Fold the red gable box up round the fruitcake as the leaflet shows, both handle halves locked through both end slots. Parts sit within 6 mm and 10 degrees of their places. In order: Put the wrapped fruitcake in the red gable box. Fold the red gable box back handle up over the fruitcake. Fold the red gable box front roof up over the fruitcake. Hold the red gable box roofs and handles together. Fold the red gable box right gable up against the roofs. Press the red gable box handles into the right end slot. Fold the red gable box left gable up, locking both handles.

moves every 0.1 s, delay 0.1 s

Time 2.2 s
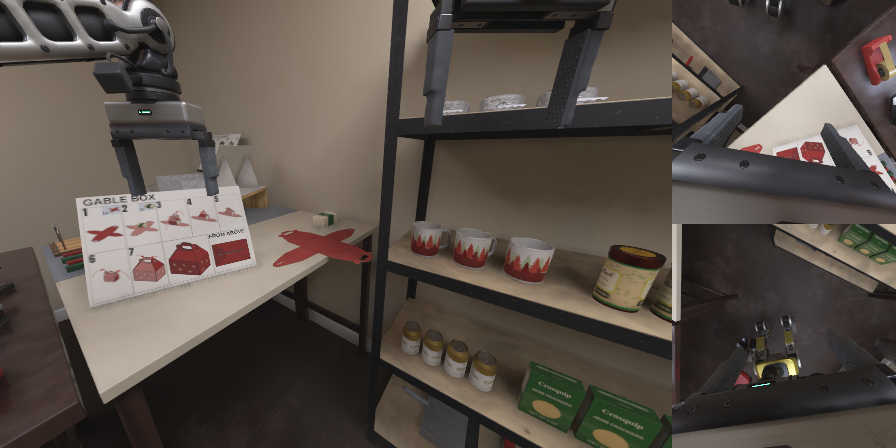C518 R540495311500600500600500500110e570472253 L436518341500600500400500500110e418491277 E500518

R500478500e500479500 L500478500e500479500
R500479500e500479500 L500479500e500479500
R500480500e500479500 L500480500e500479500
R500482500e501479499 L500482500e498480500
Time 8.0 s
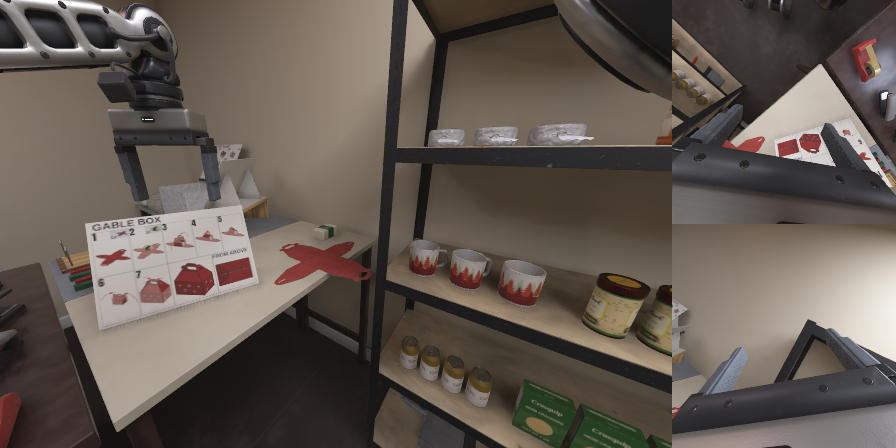C518 R502414355510470595571436472110e532484270 L437520341501600500400501501110e417491277 E500518

L524521510502504495500
L531527511502506493500e501506507
L538531511502506491500e502507508
L545535508502506488500e501509509
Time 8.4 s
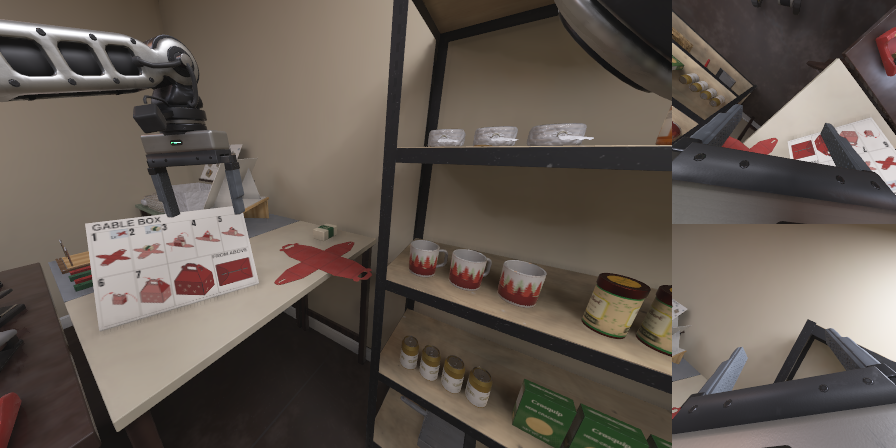C518 R502414355510470595571436472110e532484270 L447529345508600503401507507110e418493279 E500518

Re501500500 L552539505501506486500e500512510
L557541500500505484500e501513512
L563542494499504482500e500515512
L566541488498503480500e500517512
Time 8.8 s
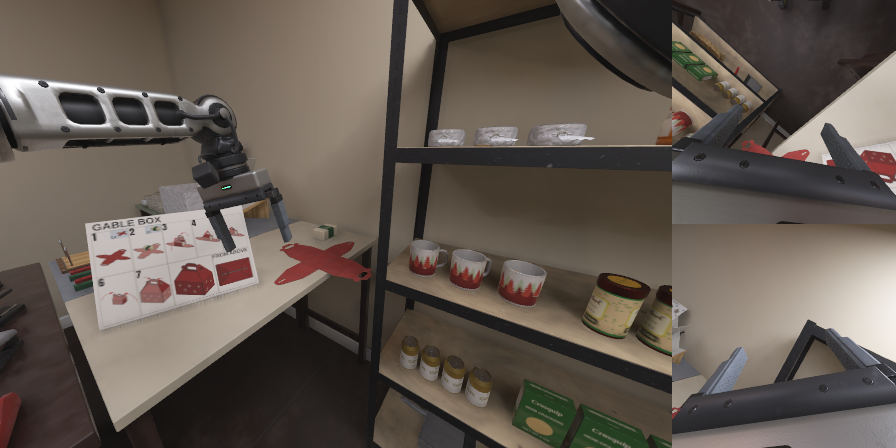C518 R502414355510470595571436472110e532484270 L469545348527596502405526516110e418498284 E500518

Re502499501 L567539481496501479500e500518513
L567536474494499478500e500519512
L565533468492496477500e500520512
L561528464490494478500e499521511
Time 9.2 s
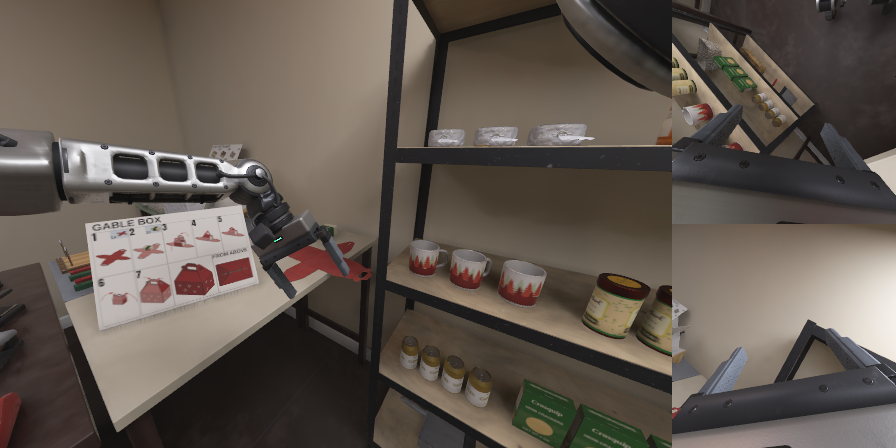C518 R502414355510470595571436472110e532484270 L497562340554584497417554515110e419506289 E500518

L555523461489492479500e499522511
L549519459487489480500e499523510
L542516459485487482500e500523509
L534512460484486484500e500523508
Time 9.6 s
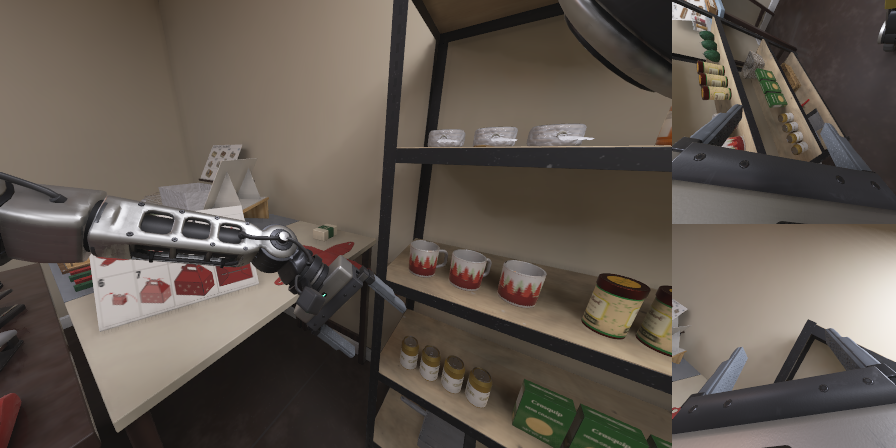C518 R502414355510470595571436472110e533484270 L521573324578562493437578495110e419515294 E500518

L527511462484486487500e500523507
L520510464484486490500e499522506
L514510466484486492500
L509509469484486494500
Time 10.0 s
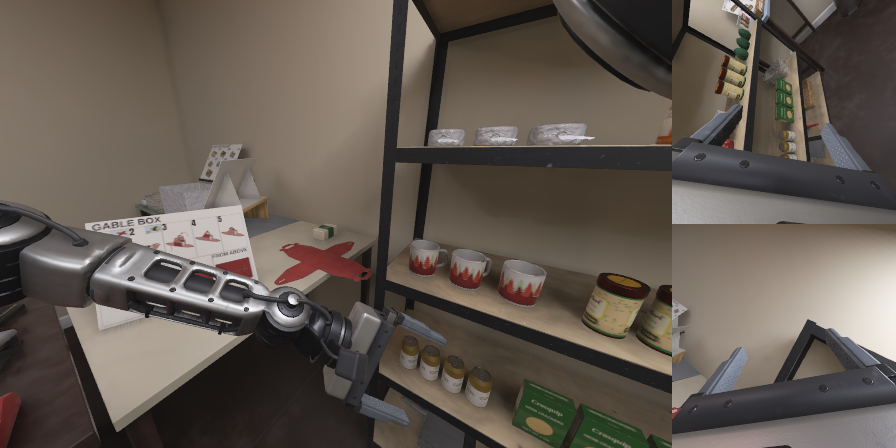C518 R502414355510470595571436472110e531484270 L534578307589545498457583464110e420524297 E500518

L505509472485487496500e500519504
L501509475487488498500e500519503
L498509478489490500500e500516502
L497507480490492500500
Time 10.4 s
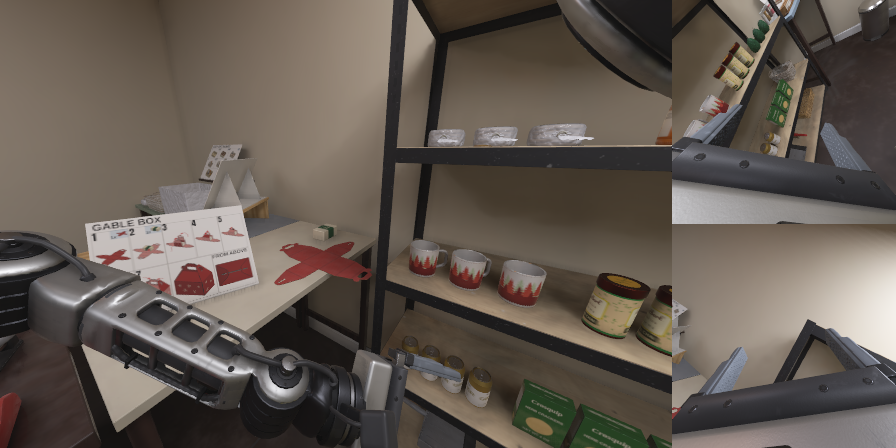C518 R502414355510470595571436472110e532484270 L536583295592539507472575439110e420532299 E500518

L496506483492493501500
L496505487494494501500
L497504491496496501500
L498503495497498501500
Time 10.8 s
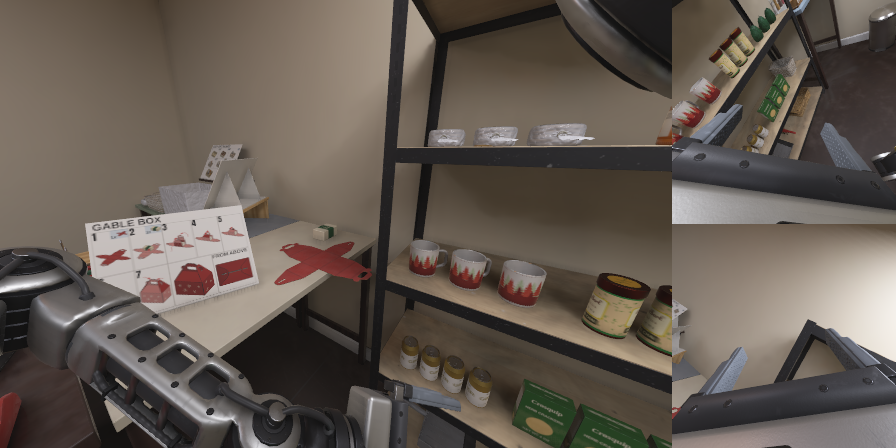C518 R502414355510470595571436472110e532484270 L535585288590541512479566428110e420536300 E500518

L499502497
hold
hold
hold
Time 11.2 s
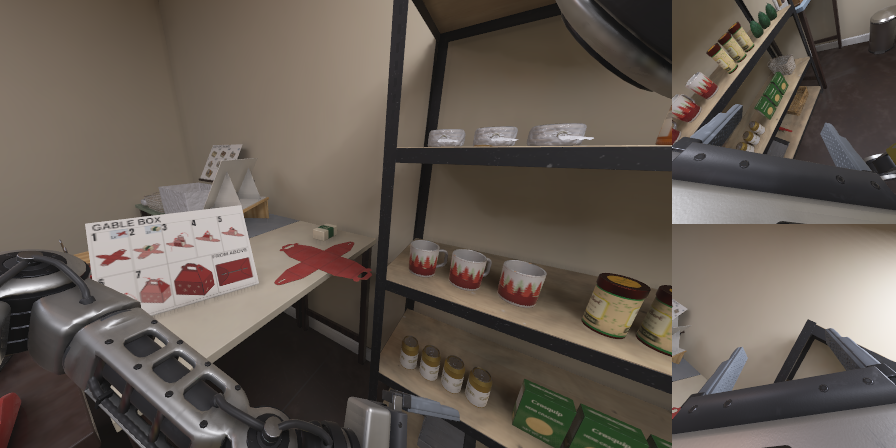C518 R502414355510470595571436472110e532484270 L534586286590543513480564426110e421537300 E500518

B503500500
B510500500
B520500500
B531500500
B540500500
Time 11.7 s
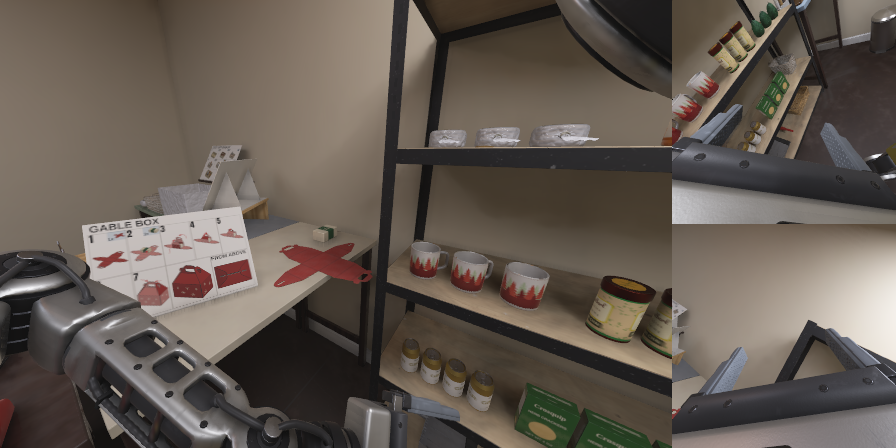C518 R502414355510470595571436472110e532484271 L534586286590542513480564426110e421537300 E500518

B547500501
B553500501
B559500501
B564500500
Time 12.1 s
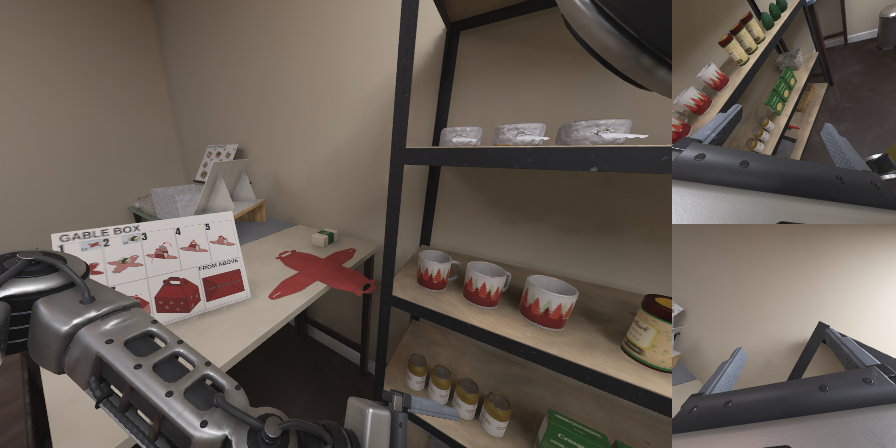C518 R502414355510470595571436472110e532484270 L534586286590543513480564426110e421537300 E500518

B567500500
B568500500
B569500501
B568500501
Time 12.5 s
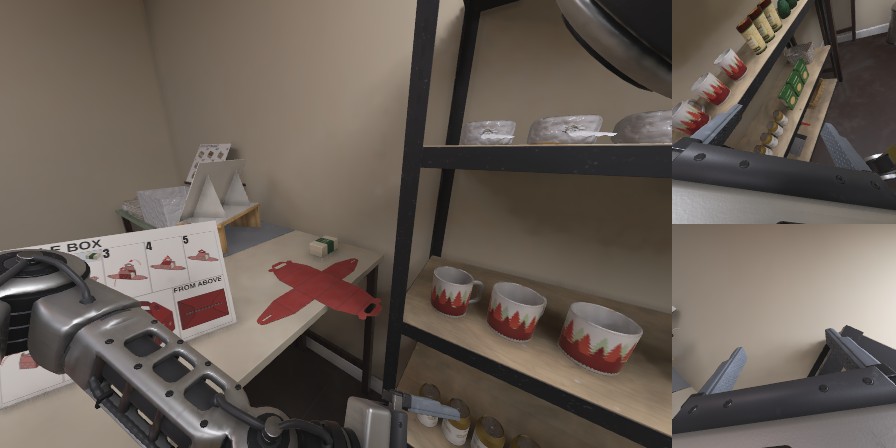C518 R502414355510470595571436472110e532484270 L534586286590543512480564426110e421537300 E500518

B566500501
B562500500
B556500500
B550500501
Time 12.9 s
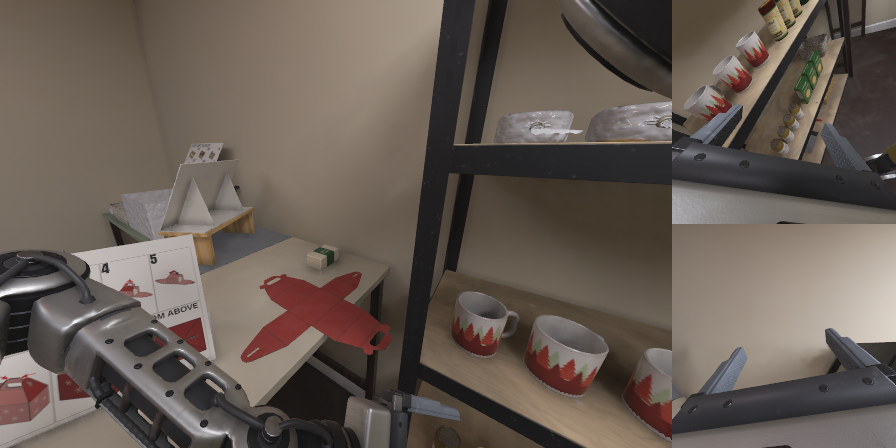C518 R502414355510470595571436472110e532484270 L534586286590543512480564426110e421537300 E500518

B543500501
B535500500
B526500500
B517500500
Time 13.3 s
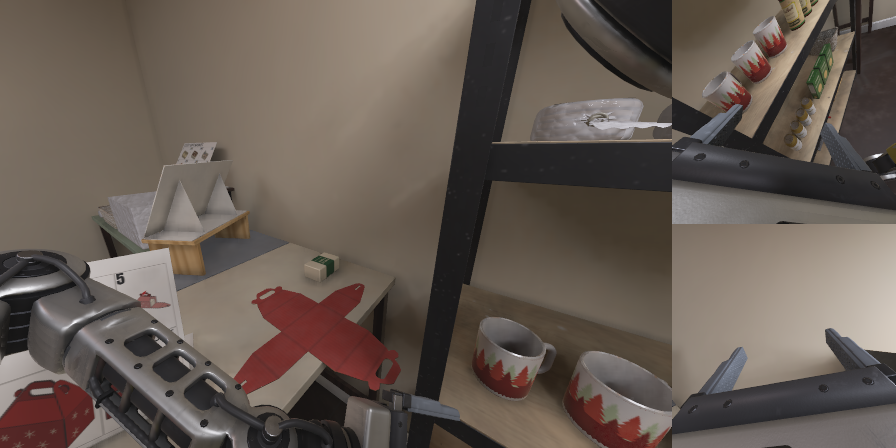C518 R502414355510470595571436472110e532484269 L534586286590543512480564426110e421537299 E500518

hold
B503500505
B504500515
B509500527
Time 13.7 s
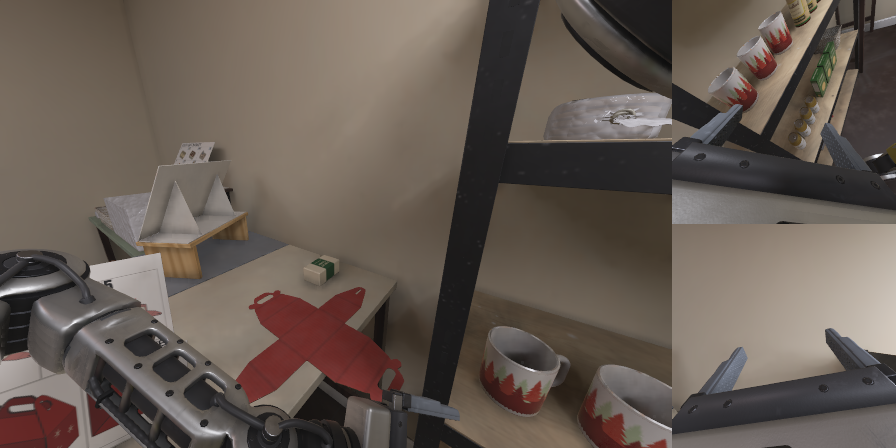C518 R502414355510470595571436472110e532484270 L534586286590543512480564426110e421537300 E500518

B513501538
R498501502 L499500501 B517501549
B520501558
B522501565
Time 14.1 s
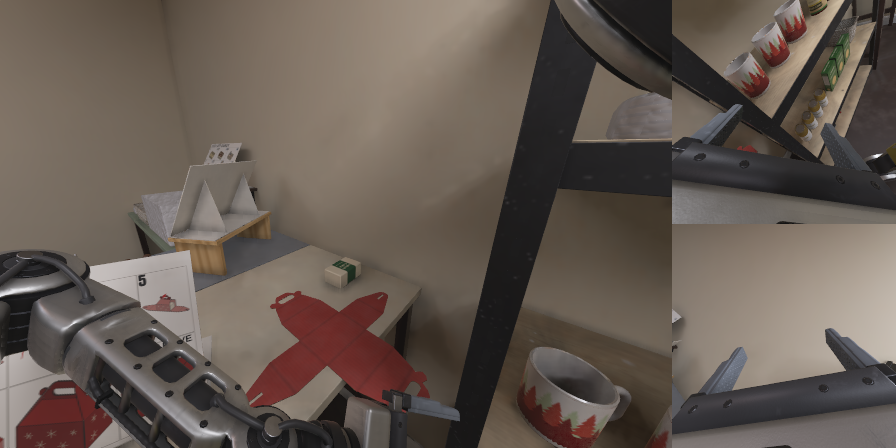C518 R502414355510470595571436472110e531484270 L534586286590543513480564426110e420537300 E500518

B524501570
B525502575
R499500500 B526502578
B526502578
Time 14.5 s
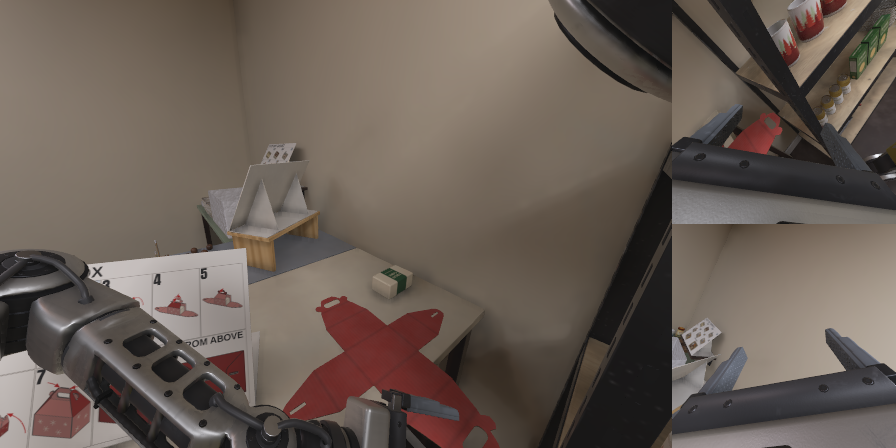C518 R502414355510470595571436472110e531484270 L534586286590543512480564426110e420537300 E500518

B526502577
L500500500 B525502574
B523501569
B520501562
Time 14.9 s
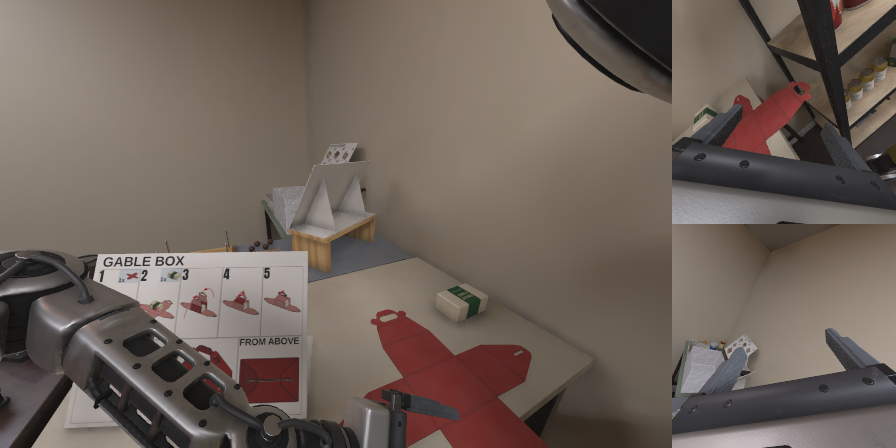C518 R502414355510470595571436472110e531484269 L534586286590543512480564426110e420537300 E500518

B518501555
R501499499 B515501546
B512500535
L501500500 B508500523
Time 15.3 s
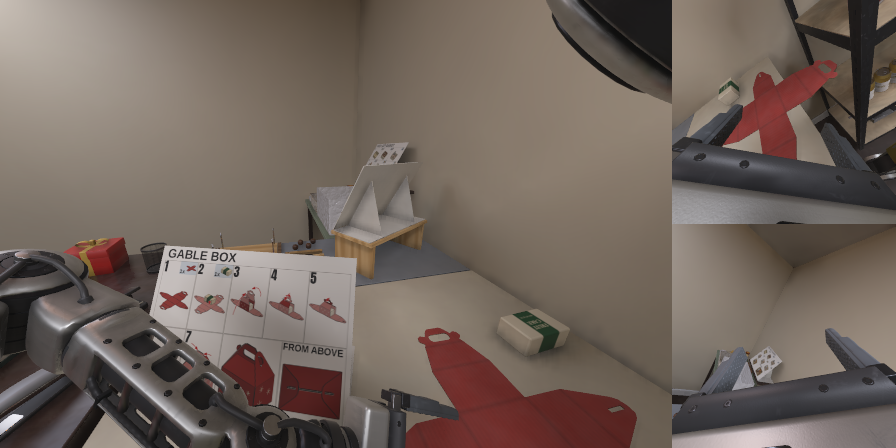C518 R502414355510470595571436472110e531484269 L534586286590542512480564426110e420537300 E500518

R502500499 B504500512
R502500499 L501500499
hold
hold
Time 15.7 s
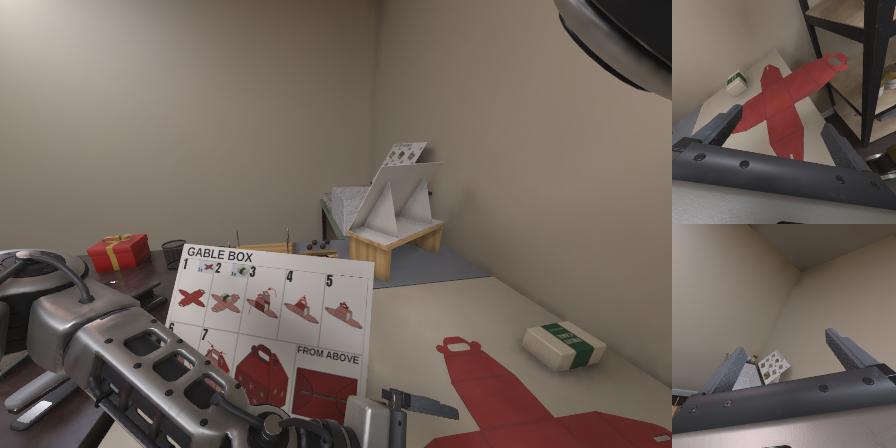C518 R502414355510470595571436472110e532484270 L534586286590542512480564426110e421537300 E500518

hold
hold
R500500500 E490505
E466516
E438530
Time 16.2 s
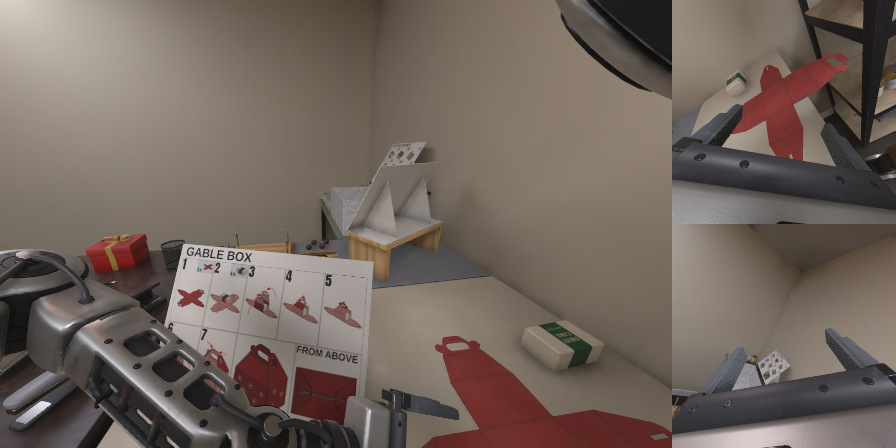C518 R501414355510470595572436473110e532484270 L534586286590543513481564426110e420537299 E500518

E420538
E424536
E448524
hold
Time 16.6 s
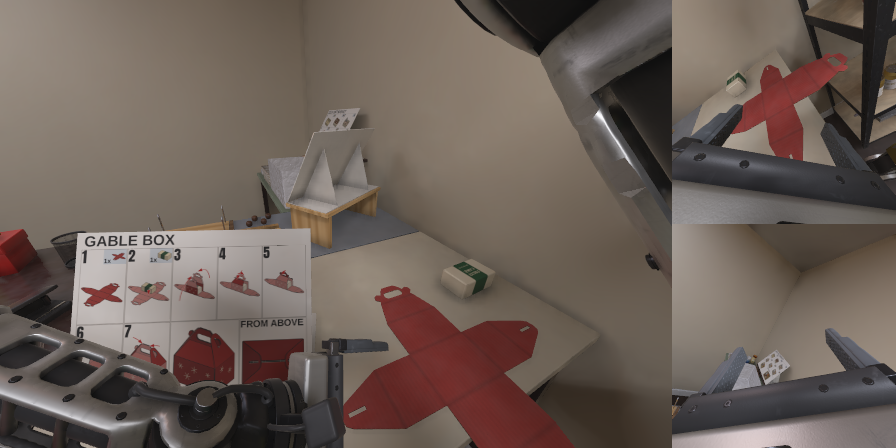C526 R465411350482470594576436494110e519481277 L516583293582543538502564423110e403534274 E483526

hold
hold
hold
hold
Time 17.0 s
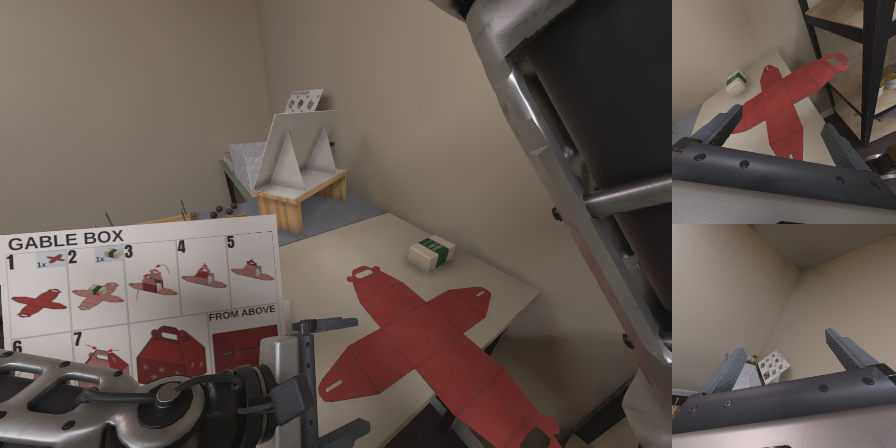C529 R454410346474470592577436501110e514480279 L510582294578543545509564424110e399533264 E478529

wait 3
R501501501
R502501503499500501500
R504502506498500502500
R503502506498499503500
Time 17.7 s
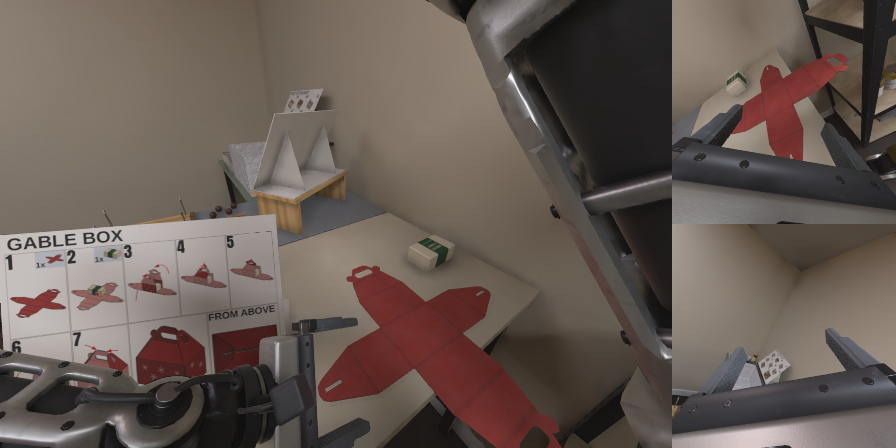C529 R455410347474471592577437502110e514480279 L510582294578543545509564424110e399533264 E478529

R505503507497499503500
R507503509497500504500
R508504511496500505500e500504507
R509505513496499505500e501505510
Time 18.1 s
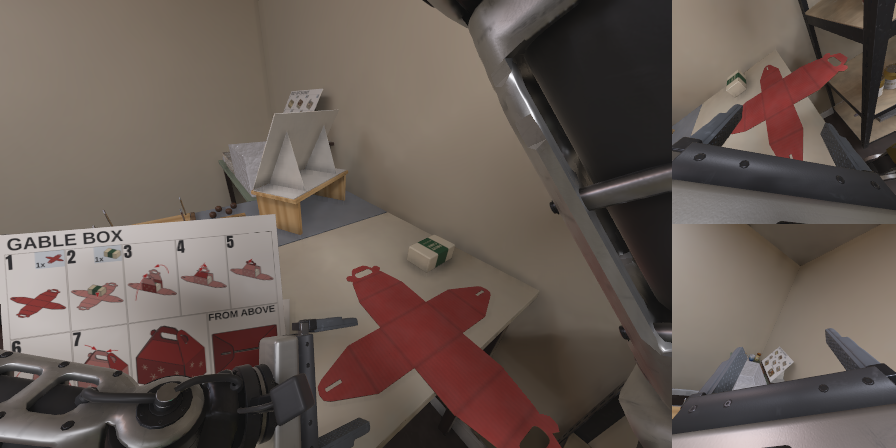C529 R457411350475473593581441505110e515480281 L510582295578543545509564424110e399533264 E478529

R511506516495499506500e503504510
R514505517495500507500e504503509
R517506518494501508500e504503510
R518508520494501508500e505504512
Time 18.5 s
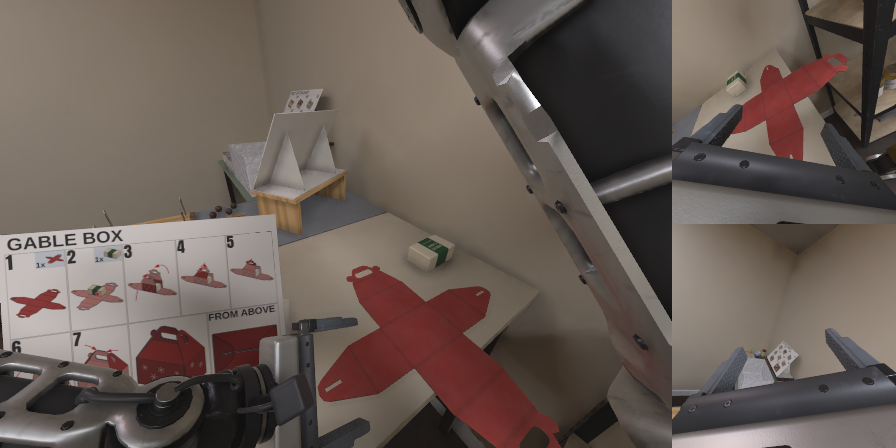C529 R462414357476478595586450510110e516482285 L510582294578542545509564424110e399533264 E478529

R521509523493501509500e506505512
R525510525493501510500e506506513
R527512527492502511500e506507514
R530514529491503512500e506507513
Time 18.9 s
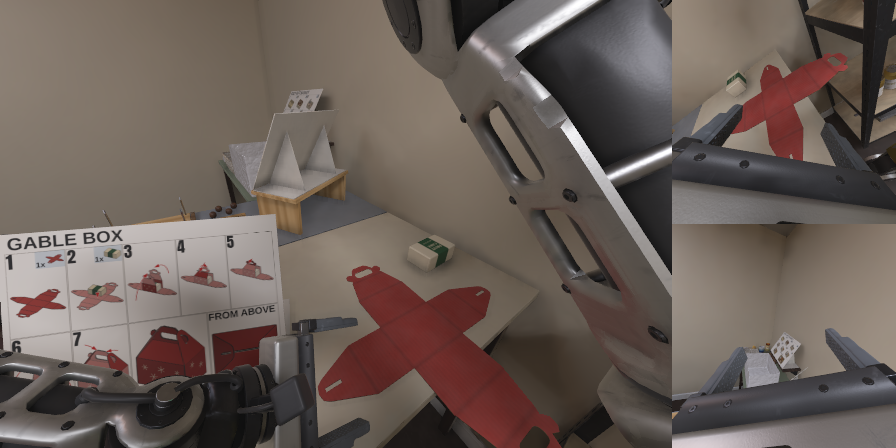C529 R472418367480485597592463513110e519483290 L509582295578543545509564424110e399533264 E478529

R534517531491504512500e508508515
R537521533491504513500e508510517
R540525536490505514500e508510516
R542528536489506514500e508510516
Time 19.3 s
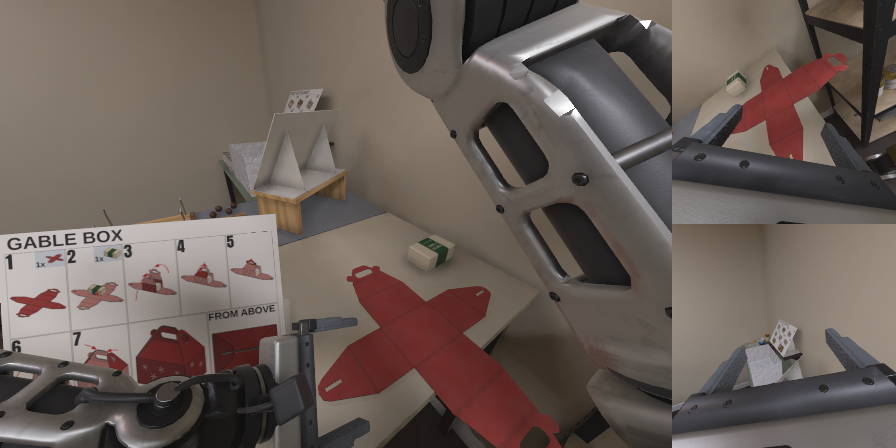C529 R487426381487496599598484512110e522487297 L510582295578543545509564424110e399533264 E478529

R545533536488507513500e509511516
R548538537487508514500e509512516
R549544537486509514500e511513515
R550550534486510514500e510515516
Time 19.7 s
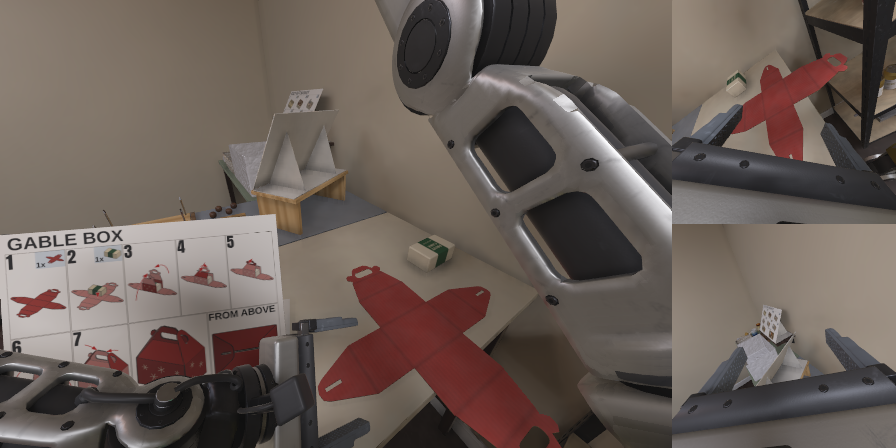C529 R507441397497513599600506502110e526492304 L510582294578542545509564424110e399533264 E478529

R551555532485510514500e509516515
R550560530484510513500e510516514
R550563526484511512500e510516514
R548568521484512512500e509517514
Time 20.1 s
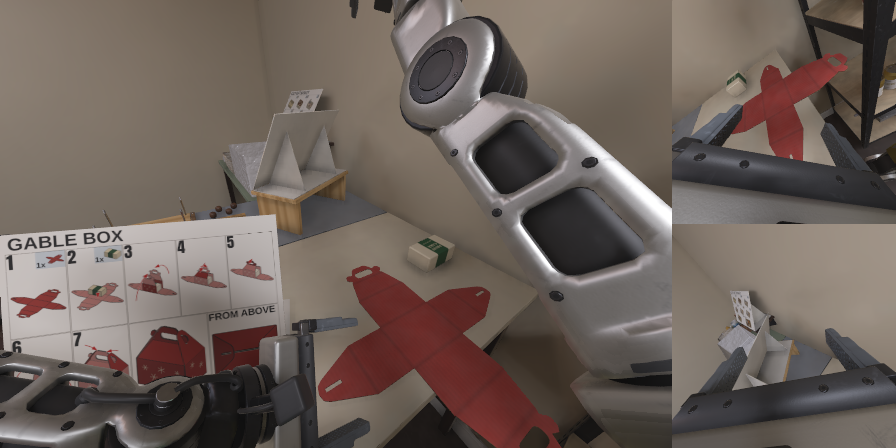C529 R529466411507535593596524484110e530499311 L510582294578542545509564424110e399533264 E478529

R546571517483512512500e510517512
R544573512482512511500e511517512
R542574507482512510500e510517511
R538575502482511509500e510518510
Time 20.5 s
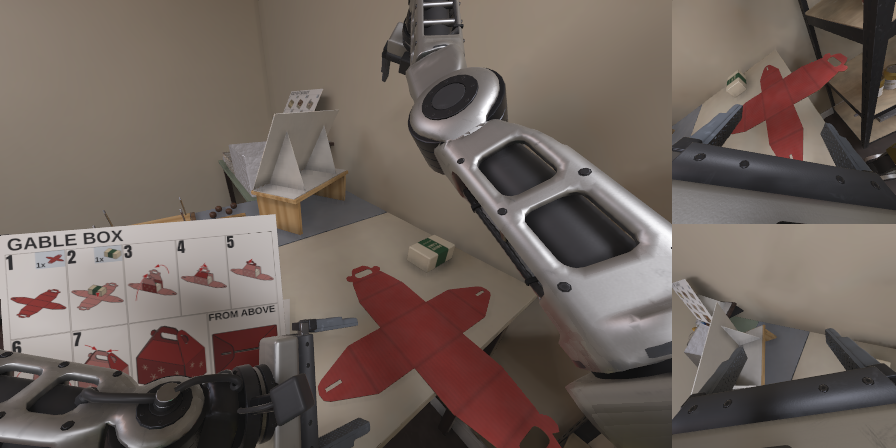C529 R549497418514560579586533460110e534507317 L510582294578542545509564424110e399533264 E478529

R534573498482511509500e511517508
R531571493483511508500e508516508
R527569489483510507500e508516507
R523566486483509507500e509516506
